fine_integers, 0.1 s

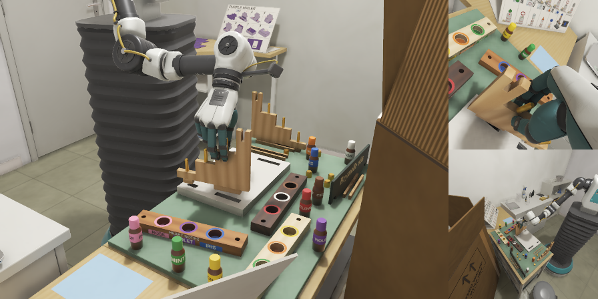R 435 -518 144, 0 3 -100, -8 -100 -3, 7, tips 15 35 124, 24 57 125, 6 57 125, -10 42 56, -22 42 51. Base. Camera 659 -1231 513, -27 86 -43, 96 29 0
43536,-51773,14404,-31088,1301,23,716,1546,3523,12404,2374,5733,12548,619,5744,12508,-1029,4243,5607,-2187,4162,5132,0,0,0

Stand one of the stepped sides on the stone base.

43495,-51968,14144,-30907,3475,17,0,1815,5029,11901,2219,4934,12266,549,4968,12126,-1058,4237,5579,-2130,4117,5214,2,-26,0
